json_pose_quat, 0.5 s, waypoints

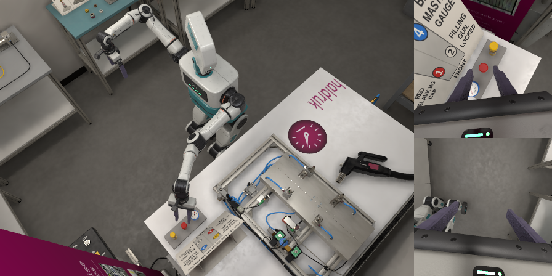R 379 -441 263, 0 0 -100, 0 -100 0, 128. L 668 481 133, 32 25 -91, 59 -81 -1, 54. Base. Camera 723 865 1740, -26 -36 -90, -74 67 -6
{"right": {"position": [0.379, -0.441, 0.263], "rotation": [0.000, 1.000, 0.000, 0.000], "gripper": 0.128}, "left": {"position": [0.668, 0.481, 0.133], "rotation": [0.068, -0.930, -0.302, -0.196], "gripper": 0.054}, "base": [0.000, 0.000, 0.000]}

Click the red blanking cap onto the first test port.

{"right": {"position": [0.379, -0.442, 0.263]}, "left": {"position": [0.688, 0.495, 0.056], "rotation": [0.067, -0.930, -0.302, -0.199]}}
